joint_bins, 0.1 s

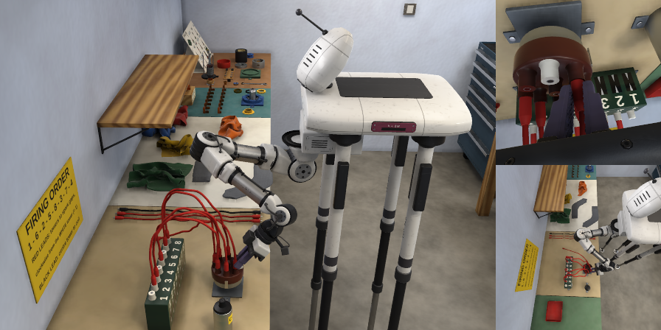R joints -14 110 -97 135 72 -101 138, 438 359 130, 64 11 -76, -18 98 0, 12. Torso joints 662. Base. Camera 344 1630 1202, 4 -87 -49, -100 -5 0

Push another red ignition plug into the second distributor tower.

128 129 129 129 129 126 129 63 128 128 128 128
